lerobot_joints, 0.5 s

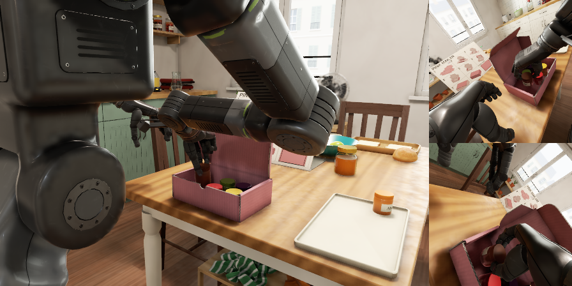R joints 52 11 -89 101 3 -78 63, 421 79 96, 26 -11 -96, 87 46 18, 37, tips 15 19 124, 24 71 125, 6 72 126, -10 43 55, -22 42 51. L joints 23 72 -44 118 72 -34 7, 390 243 153, 0 -25 -97, -84 52 -14, 76, tips 15 -1 124, 21 -92 125, 4 -92 125, -13 -93 122, -28 -94 107. Torso joints 352. Base. Camera -218 -454 353, 78 59 -22, 61 -79 1
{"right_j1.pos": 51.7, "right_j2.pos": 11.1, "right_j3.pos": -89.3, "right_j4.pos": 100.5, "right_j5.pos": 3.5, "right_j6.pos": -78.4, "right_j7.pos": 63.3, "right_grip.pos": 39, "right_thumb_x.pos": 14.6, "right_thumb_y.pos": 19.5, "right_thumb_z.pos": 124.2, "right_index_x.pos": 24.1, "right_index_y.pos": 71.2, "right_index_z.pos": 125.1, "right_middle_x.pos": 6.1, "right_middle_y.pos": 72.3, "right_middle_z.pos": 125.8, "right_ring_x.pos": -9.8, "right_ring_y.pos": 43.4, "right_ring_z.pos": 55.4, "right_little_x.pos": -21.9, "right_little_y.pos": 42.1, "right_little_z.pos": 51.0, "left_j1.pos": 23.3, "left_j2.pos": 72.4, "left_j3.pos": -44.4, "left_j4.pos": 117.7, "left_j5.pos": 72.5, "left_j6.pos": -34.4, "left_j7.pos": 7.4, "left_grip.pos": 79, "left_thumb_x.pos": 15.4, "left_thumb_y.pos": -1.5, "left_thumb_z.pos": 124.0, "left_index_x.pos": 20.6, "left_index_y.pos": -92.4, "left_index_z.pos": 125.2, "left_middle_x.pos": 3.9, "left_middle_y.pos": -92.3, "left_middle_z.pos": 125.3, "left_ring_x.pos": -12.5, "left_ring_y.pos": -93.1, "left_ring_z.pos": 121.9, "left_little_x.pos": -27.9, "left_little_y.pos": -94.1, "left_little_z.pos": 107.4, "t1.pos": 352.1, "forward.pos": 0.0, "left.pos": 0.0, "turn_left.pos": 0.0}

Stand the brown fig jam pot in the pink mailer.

{"right_j1.pos": 51.5, "right_j2.pos": 10.1, "right_j3.pos": -89.9, "right_j4.pos": 88.9, "right_j5.pos": 3.0, "right_j6.pos": -67.6, "right_j7.pos": 63.6, "right_grip.pos": 24, "right_thumb_x.pos": 15.3, "right_thumb_y.pos": 32.3, "right_thumb_z.pos": 122.1, "right_index_x.pos": 23.2, "right_index_y.pos": 65.9, "right_index_z.pos": 124.0, "right_middle_x.pos": 6.1, "right_middle_y.pos": 66.2, "right_middle_z.pos": 124.3, "right_ring_x.pos": -9.9, "right_ring_y.pos": 43.7, "right_ring_z.pos": 55.2, "right_little_x.pos": -21.5, "right_little_y.pos": 42.1, "right_little_z.pos": 51.0, "left_j1.pos": 23.3, "left_j2.pos": 72.5, "left_j3.pos": -44.4, "left_j4.pos": 117.7, "left_j5.pos": 72.6, "left_j6.pos": -34.3, "left_j7.pos": 7.3, "left_grip.pos": 79, "left_thumb_x.pos": 15.7, "left_thumb_y.pos": -0.8, "left_thumb_z.pos": 124.3, "left_index_x.pos": 20.6, "left_index_y.pos": -92.3, "left_index_z.pos": 125.2, "left_middle_x.pos": 3.9, "left_middle_y.pos": -92.5, "left_middle_z.pos": 125.3, "left_ring_x.pos": -12.5, "left_ring_y.pos": -93.2, "left_ring_z.pos": 121.9, "left_little_x.pos": -28.4, "left_little_y.pos": -94.8, "left_little_z.pos": 107.1, "t1.pos": 352.0, "forward.pos": 0.1, "left.pos": -0.2, "turn_left.pos": 0.0}
